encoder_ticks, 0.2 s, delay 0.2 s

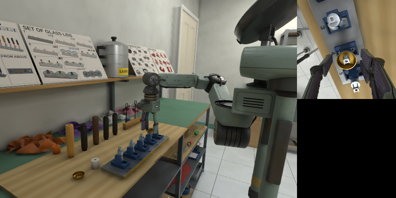R joints 75 111 -74 122 -63 92 -22, 595 -51 107, 0 0 -100, 96 -29 0, 60. Torso joints 618. Base. Camera 190 706 427, 47 -86 -19, -87 -49 3
2898,3314,1212,3441,1328,3093,1803,60,618,0,0,2048

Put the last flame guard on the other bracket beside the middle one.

2846,3309,1250,3398,1342,3146,1830,60,618,0,0,2048
